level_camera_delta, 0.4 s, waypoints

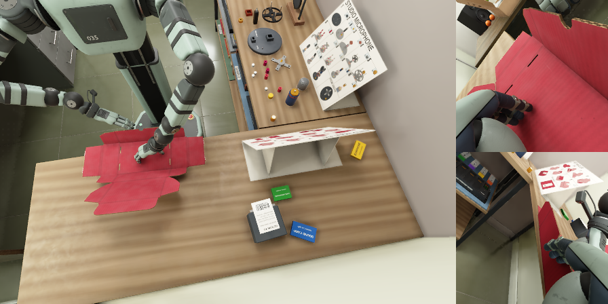R -472 924 493, 18 98 -5, 95 -19 -26, 81, tips 13 -31 89, 18 111 90, 3 111 91, -9 112 87. L -325 941 352, -1 100 -2, 98 1 22, 81, tips 13 11 103, 18 -89 104, 0 -93 105, -11 -90 102. Base. Camera 1754, 1 93 36, 100 -2 0

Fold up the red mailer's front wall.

R499473467508492530500t500500500i500500500m500500500r494503497 L502506505502501497494t500500500i500500500m505509502r500500500 B500500500
